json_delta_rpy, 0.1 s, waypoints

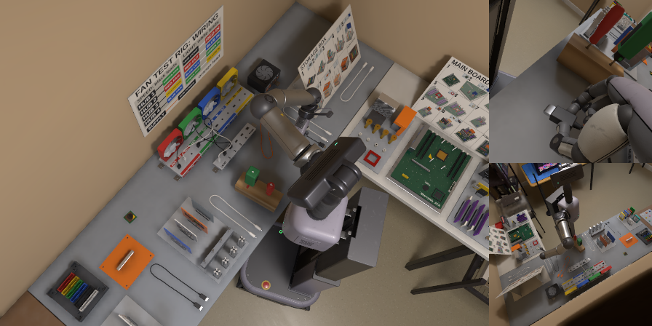R 130 -387 912, -24 10 -96, 36 93 0, 5, tips 15 27 91, 15 51 92, 6 39 51, -8 37 45. Base. Camera 221 376 2443, 7 -36 -93, -95 -30 5

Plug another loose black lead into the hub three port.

{"arm": {"position": {"x": 81.1, "y": 27.4, "z": 100.0}, "rotation": {"roll": -6.3, "pitch": -18.4, "yaw": 1.0}, "grip": 0.00, "thumb": {"thumb_x": 4.8, "thumb_y": 30.7, "thumb_z": -26.5}, "index": {"index_x": 8.6, "index_y": -29.8, "index_z": -30.5}, "middle": {"middle_x": 0.0, "middle_y": -0.5, "middle_z": 1.3}, "ring": {"ring_x": 0.0, "ring_y": 0.2, "ring_z": 0.2}}, "base": {"forward": 0.0, "left": 0.3, "turn_left": 0.0}}
